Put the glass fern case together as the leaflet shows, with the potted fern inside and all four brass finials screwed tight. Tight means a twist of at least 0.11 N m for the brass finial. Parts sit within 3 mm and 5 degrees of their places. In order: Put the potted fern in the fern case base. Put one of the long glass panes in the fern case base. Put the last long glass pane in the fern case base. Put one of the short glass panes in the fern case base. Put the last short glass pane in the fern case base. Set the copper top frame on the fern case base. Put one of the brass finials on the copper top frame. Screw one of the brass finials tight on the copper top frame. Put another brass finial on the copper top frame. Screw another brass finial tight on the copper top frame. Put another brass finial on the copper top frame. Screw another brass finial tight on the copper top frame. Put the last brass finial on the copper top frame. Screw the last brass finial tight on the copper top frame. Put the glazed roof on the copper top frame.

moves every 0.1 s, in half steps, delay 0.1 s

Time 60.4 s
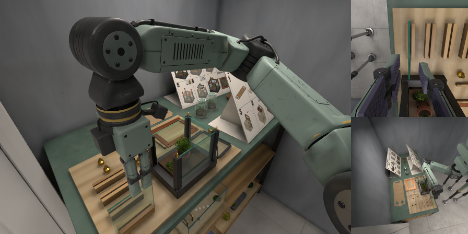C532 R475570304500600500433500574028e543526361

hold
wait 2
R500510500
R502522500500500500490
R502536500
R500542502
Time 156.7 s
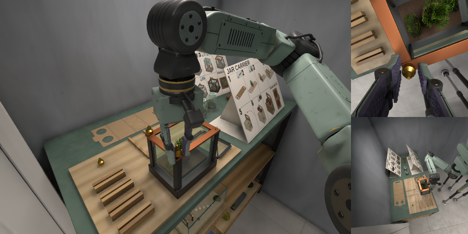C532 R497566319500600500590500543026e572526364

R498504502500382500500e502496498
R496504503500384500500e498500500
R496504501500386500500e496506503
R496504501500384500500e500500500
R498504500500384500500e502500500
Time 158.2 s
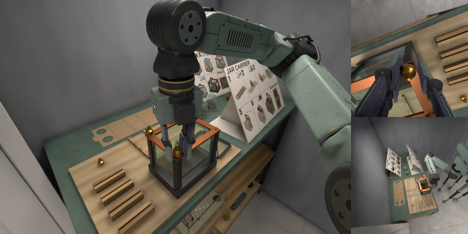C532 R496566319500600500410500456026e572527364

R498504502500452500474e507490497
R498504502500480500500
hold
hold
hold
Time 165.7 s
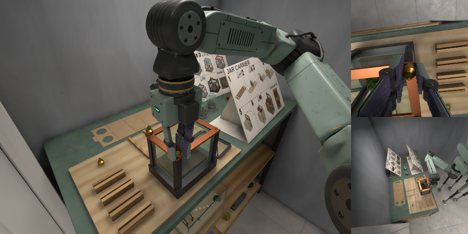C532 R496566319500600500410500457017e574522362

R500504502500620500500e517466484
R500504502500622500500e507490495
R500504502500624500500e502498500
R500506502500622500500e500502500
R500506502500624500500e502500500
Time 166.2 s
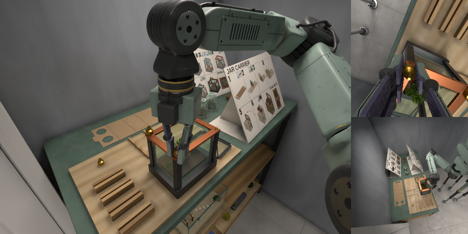C532 R496566320500600500419500558017e576518360

R502506502500624500500e500506502
R502506500500622500500e502502502
R502506500500622500500e500504502
R502506500500622500500e502500500
R502506500500620500500e500504502
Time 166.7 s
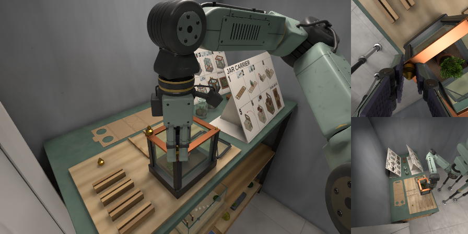C532 R496566320500600501514500599017e576518360

R502506500498622500500e502502500
R502506500498622500500e502502500
R502506498498622500500e502502500
R502506498498624500500e498506502
R502506498498620500500e500502500
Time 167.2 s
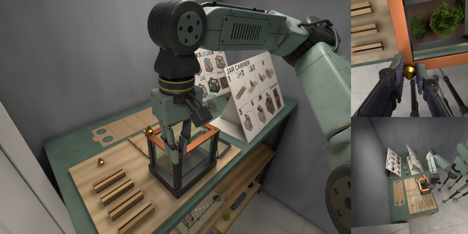C532 R496566320500600501594500534017e576518360

R502506498498622500500e504496497
R500506498498620500500e502500500
R500506498498620500500
R500506498498598500500
R500506498500570500500
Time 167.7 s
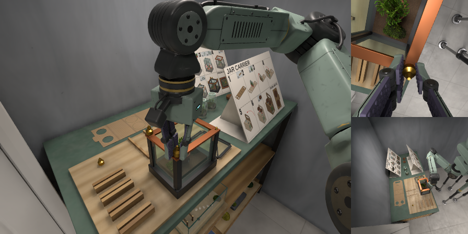C532 R497566320500600500579500439017e578513358

R500506498500538500500
hold
hold
R500506498500502500510
R500506498500502500509
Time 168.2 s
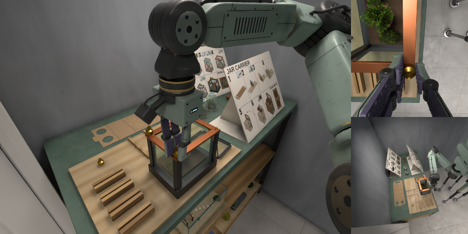C532 R497566320500600500568500427018e579511356

hold
hold
R498506500498498500500
R498506500498480498500
R498506500500456498500
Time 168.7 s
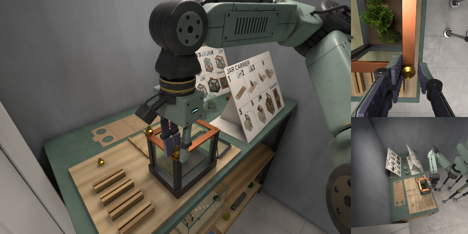C532 R497566320500600500572500430026e579512357

R498506498500422500500
R500506498498396500500
R500506498500382498500
R500508498500382498500e478548521
R498508502500380498500e488526511
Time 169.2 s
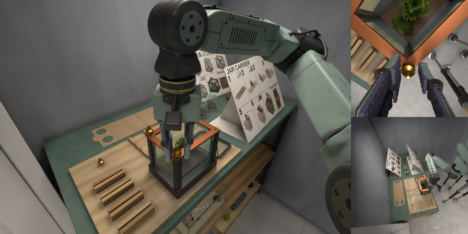C532 R497566319500600501600500502026e574523363

R498508502500382500500e497512505
R498508500500380500500e502504502
R498508502500380500500e500506502
R497508505500380500500e496510503
R496506503498380500500e502504502
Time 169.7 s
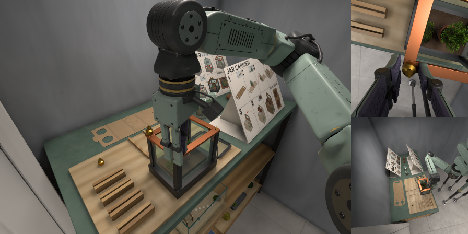C532 R497566319500600501537499593026e572526364

R496506501498380500500e502502500
R496508501498380500500e498508502
R496508499498380500500e498506502
R496508499498380500500e500500500
R495508497498378500500e496508503
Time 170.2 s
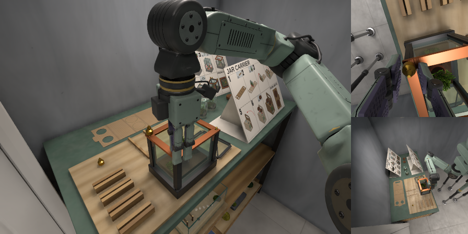C532 R497566320500600500436500577026e572526364

R497508496500378500500e496508503
R499508496500380498500e498502500
R500508498500382498500e498504502
R500508498498380500500e498510502
R500508498498386500500e504500499
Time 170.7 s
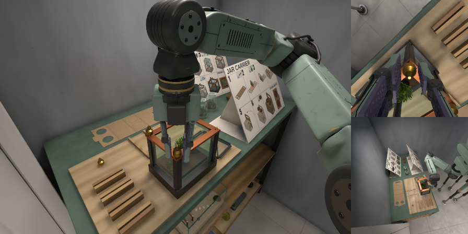C532 R496566319500600501401500490026e572526364

R498508502500408500500e502504502
R499508504500434500474e495516505
R496508503498464500500e495520507
Re501512504
R496508503500498502500
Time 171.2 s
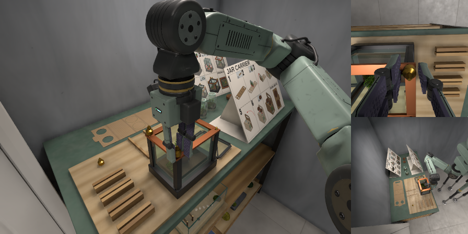C532 R497566319501600500425501434026e571528364

hold
hold
hold
hold
R498506500
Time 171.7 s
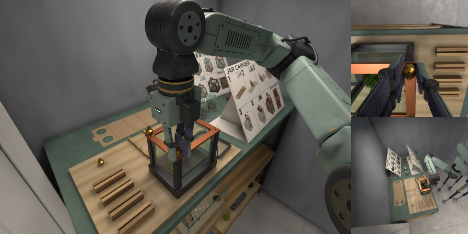C532 R496566319501600501425501434018e571527364

hold
R498506500498504502500
R498506500498522502500
R498506500498546502500
R500506500500576500500e522462486
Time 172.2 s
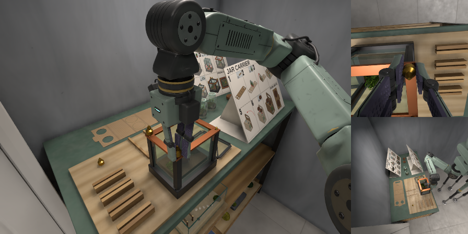C532 R496566319500600500419500441017e571527364

R500506500500604500500
R500506500500618500500e521460482
R500506502500622500500e512478489
R500506500500622500500e504496499
R500506500500618500500e501506504
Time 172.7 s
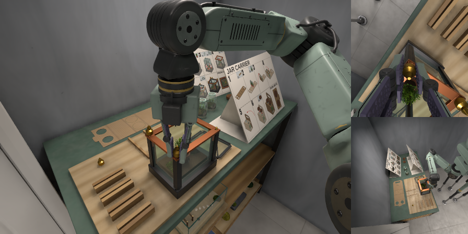C532 R496566320500600500405500530017e576518360

R500506500498620500500e499510504
R500506500500622500500e502502502
R502506500500618500500e504496497
R502506500500622500500e502502500
R502506500500622500500e502502502
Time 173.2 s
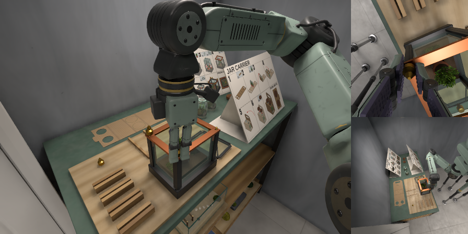C532 R496566320500600500490499600017e576518360

R502506500498618500500e500504502
R502506500498620500500e502504502
R502506500498620500500e500508502
R502506500498622500500e500504500
R502506500498620500500e504500499
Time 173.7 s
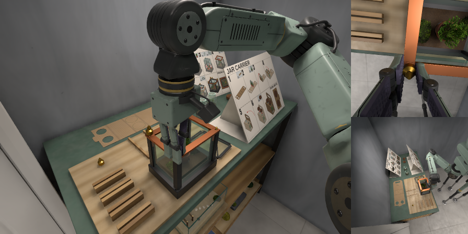C532 R496566320500600500582500557017e576518360

R502506500498604500500e500504500
R502506500498594500500e504500499
R502506500500582500500e500504502
R502506500500570500500e500504502
R500506500500566500500
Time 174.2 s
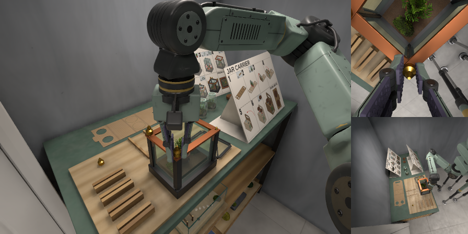C532 R496566320500600500599500483017e576518360

R500506498500568500500e510480490
R500506500500568500500e504498499
R500506500500566500500
R500506500500560500500
R502506500500550500500
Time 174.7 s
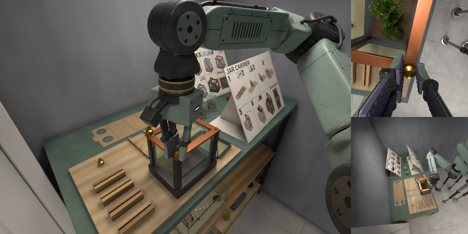C532 R496566319499600500576501435017e577514358

R502506500500532498500
R502506500498516498500
hold
hold
R502506500500504498513
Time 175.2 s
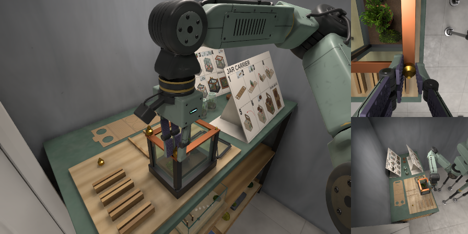C532 R496566319499600500566501425017e578512357

hold
hold
hold
R499506504
hold
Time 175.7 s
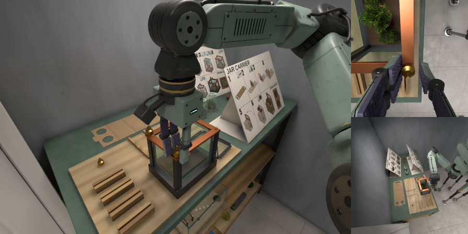C532 R496566319500600500566500425029e578512357

hold
hold
R500490500
R500468502500500498500
R493436503500492500500
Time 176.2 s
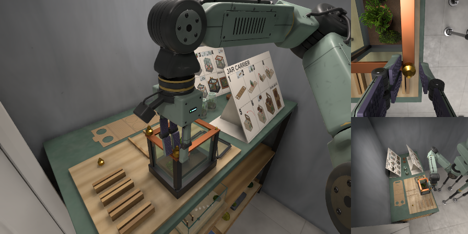C532 R496563320500600500566500425030e578511357

R481418508500478500506
R453434521500448500500
R425466533500416500500
R408506540500396498500
R404528543500390500500
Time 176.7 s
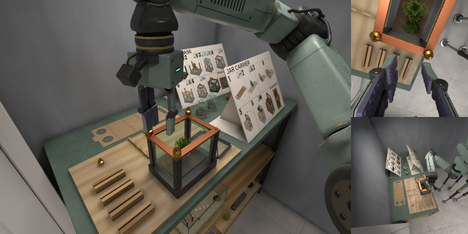C532 R485550325500600500592500461036e568513358

R404538543502390500500e405564514
R402542543502388502500e418538500
R401542544502386502500e425522490
R401540546500388502500e428520487
R401540544500388502500e429512481
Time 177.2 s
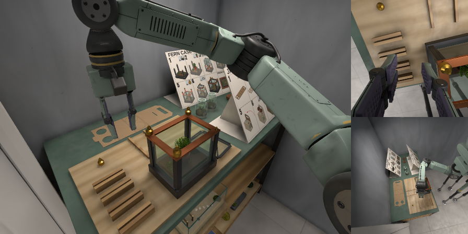C532 R457561337501600499577500564036e540527360

R402544543503390504500e429516479
R412554540503398504500e431532481
R419570536500408502500e440544483
R440584528502432502500
R459590518503454504500
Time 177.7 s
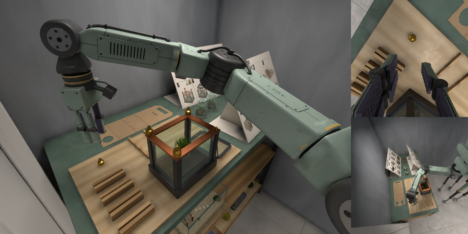C532 R436576346501600499503501600036e523535355

R479576508503476504500
R493554503
R498526500500498502500
hold
hold
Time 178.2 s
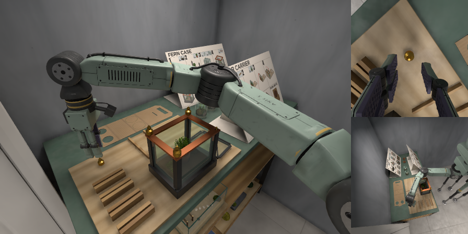C532 R433588347500600500492500600036e522542356

hold
R500514500
R500532500502500500500e500508502
R500548500
R500554500
R500552500
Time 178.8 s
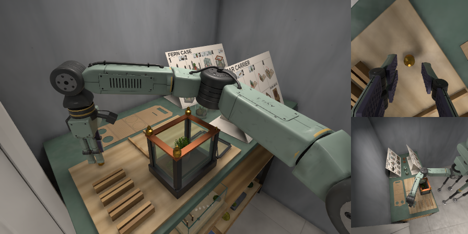C532 R433597347500600501492499600036e523546356

R500544500
R500524500
hold
R500500500
R500500500500500500464
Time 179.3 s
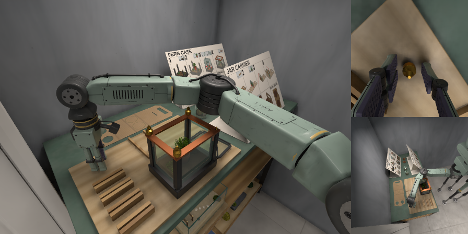C532 R433602347500600501492499600036e523549357

hold
hold
hold
hold
hold
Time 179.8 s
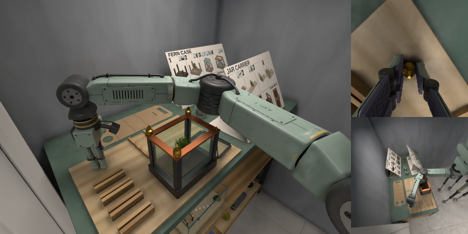C532 R433602347500600501492499600018e523549357

hold
hold
hold
hold
R500484500
R500462500e495478497
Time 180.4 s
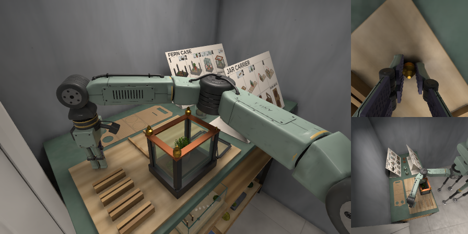C532 R433602347500600501492499600017e523549357

R504430499500496500500e499462496
R508408500500490500500e505448495
R520396500500482500500
R530394498500474498500
R544398497500460498500e533440502
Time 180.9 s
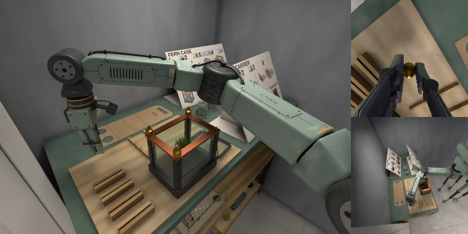C532 R436581347499600501482499598017e525537356

R556408497500446498500e550432505
R575418498500432500500e566448514
R587434497498420498500e571474519
R602450499500408498500e588478522
R605464496500404498500e593482519
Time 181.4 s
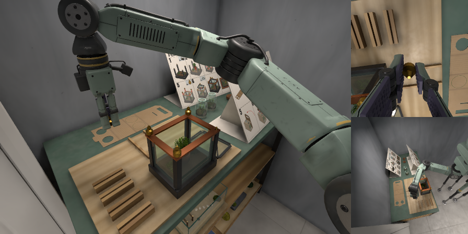C532 R455559347499600501431499572017e543525360

R609478495500400498500e601484515
R613490496499396496500e604496512
R615498496499396496500e609494505
R613504496498396498500e614496498
R613506496498396498500e613500492
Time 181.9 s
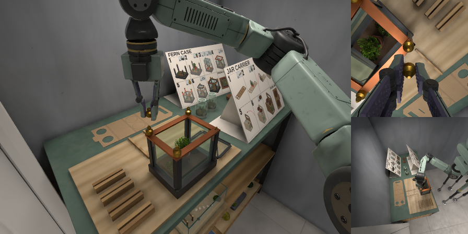C532 R484555346499600501401499489017e572523363

R613506496498396498500e610508487
R615506496500394498500e614508478
R613506496500398498500e614506468
R599504495500410498500e594514470
R583504496500424498500e578514471
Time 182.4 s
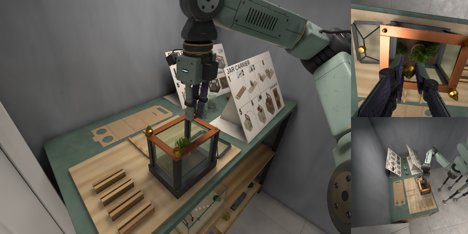C532 R513557345499600501449500414017e600525357

R557504499500444498500e553512479
R536502499498466498500e528512488
R516502499498484498500
hold
hold
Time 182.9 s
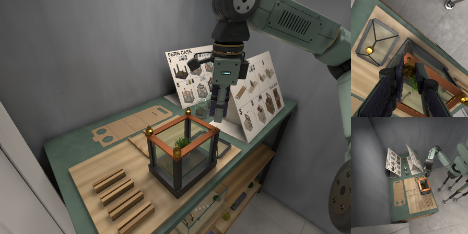C532 R524557344499600499483499402017e608528354

hold
R500508500502494500500
R500516500502488500500
R500526500500486500500
R500528502500490500500
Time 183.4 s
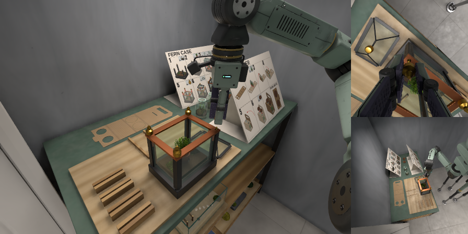C532 R524560345500600500489500401017e608531355

R500526500
R500518500500498500500e504506499
R500514500
R500512500
hold
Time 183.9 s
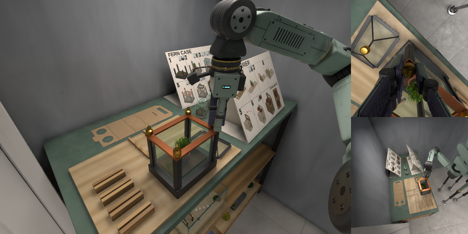C532 R524565345500600500492500400017e609533355

hold
R500502500500520500500
R500502500500544500500e510476488
R500500500500576500500e516454477
R500500500500600500500e518440468
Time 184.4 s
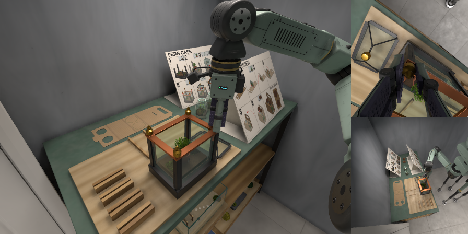C532 R524565345500600500472500404017e609532355

R500500502500614500500e517434462
R500500502500616500500
R500500502500616500500e506466478
R500500502500614500500e501494496
R500500502500614500500e498504502
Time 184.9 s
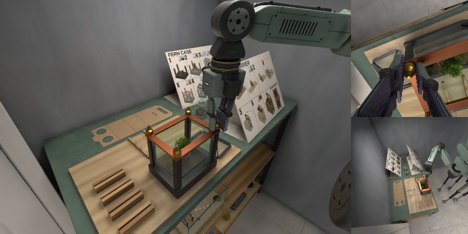C532 R524565345500600500401500484017e613518347

R500500500500614500500e501492494
R500502500500616500500e501492494
R500502500500614500500e500498498
R500502500500616500500e502498500
R500502500500614500500e502496498
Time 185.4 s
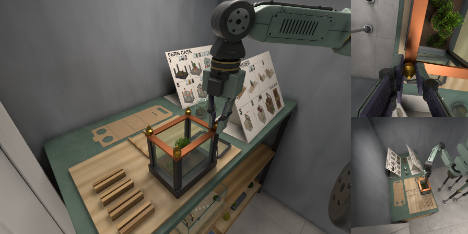C532 R524565345500600500429500570017e613517346

R500502500500614500500e500502502
R500502500500616500500e500504502
R500502500500616500500e502500500
R500502500500616500500e502498498
R500502500500612500500e502504502
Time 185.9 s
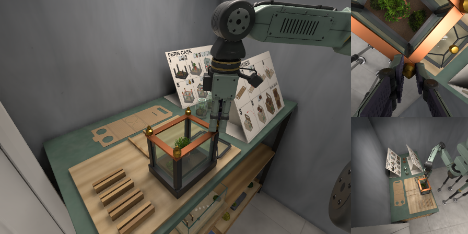C532 R524565345500600500524500597017e614517346

R500502500500614500500e500504502
R500502500500616500500e502500500
R500502500500616500500e502498498
R500502500500616500500e500504502
R500502500500614500500e500514508
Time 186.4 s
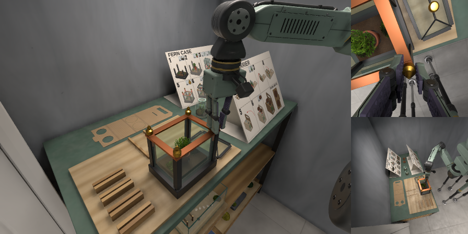C532 R524565345500600500598500519017e614517346

R500502500500616500500e499510506
R500502500500616500500e500504502
R500502500500614500500e502498498
R500502500500612500500e502480487
R500502500500586500500e501490494
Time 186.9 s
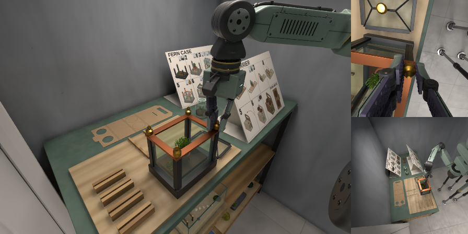C532 R524565345500600500567500426017e614517346

R500502500500562500500e500500500
R500502500500532500500
R500502500500512500500
hold
hold
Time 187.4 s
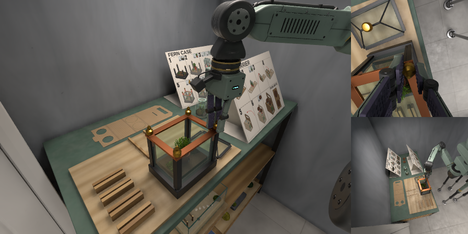C532 R524565345500600500542500409017e614516345

R500502500500498500510
R500502500500498500509
hold
hold
R500500500500496500500
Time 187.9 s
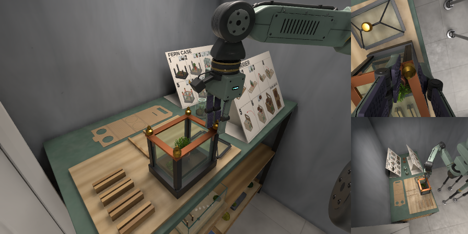C532 R524566345500600500543500410026e614516345

R500500500500480500500
R500500500500458500500
R500500500500426500500
R500500502500398500500
R500500502500386500500e492534520
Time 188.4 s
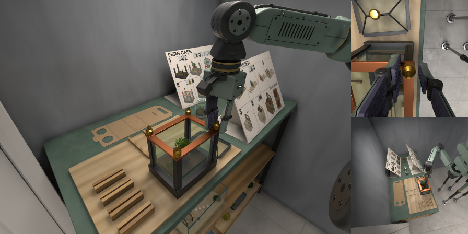C532 R524566345500600500575500434026e613522349

R502500502502386500500e498506502
R502500500502384500500e498500500
R500500500500384500500e498500500
R498500500500384500500e501492496
R500500500500384500500e501492496
